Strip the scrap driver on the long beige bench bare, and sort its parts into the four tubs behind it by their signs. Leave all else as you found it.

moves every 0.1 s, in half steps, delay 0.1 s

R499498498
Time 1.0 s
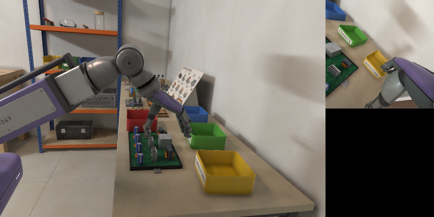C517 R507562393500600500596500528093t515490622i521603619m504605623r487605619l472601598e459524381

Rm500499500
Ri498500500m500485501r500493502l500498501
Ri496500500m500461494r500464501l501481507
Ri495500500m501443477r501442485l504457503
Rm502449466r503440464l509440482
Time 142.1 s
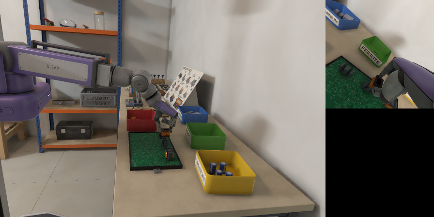C517 R509583453500600500598500518007t515527622i515566623m507532573r492528567l484530558e458531447

R538460571502462499500
R536474578502462499500
R531482580500462500500
R517490579500462500500
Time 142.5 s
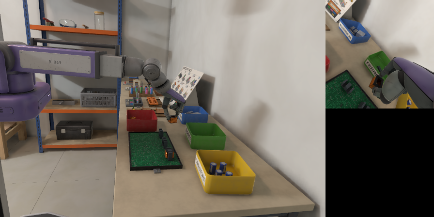C517 R517574467500600500590500543007t515527622i515566623m507532571r492528565l483531557e468523453

R501494577502460499500
R484496576502460499500
R467498572503460501500
R448500567503462501500
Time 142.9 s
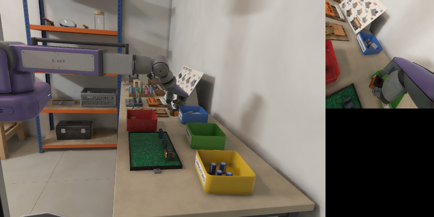C517 R518572484500600499575500567007t515527622i515566623m507532571r492528565l483531557e474522462

R431500563502462499500
R414500559500462500500
R404502557501462502500
R398508551501464502500
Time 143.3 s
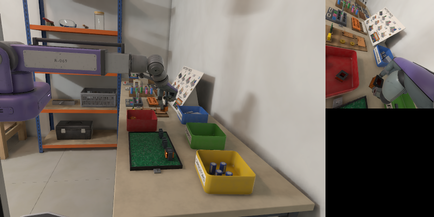C517 R504572498501600499553500585007t515527622i515566623m507532571r492528565l483531557e467522470

R396518547501466502500
R404536540501468502500
R418560532501468502500
R443580519501474502500
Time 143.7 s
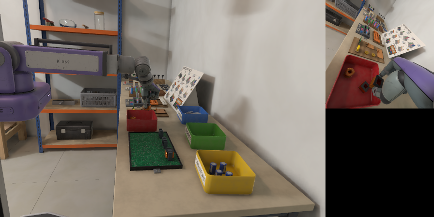C517 R484576509501600499530500595007t515527622i515566623m507532571r492528565l483531557e454525476

R473592507
R492582501
R497558499
R499530498
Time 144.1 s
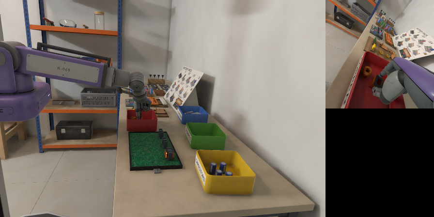C517 R476594511500600500519500598007t515527622i515566623m507532571r492528565l483531557e450539478

hold
R499500498
hold
hold
Rt503523492i504475493
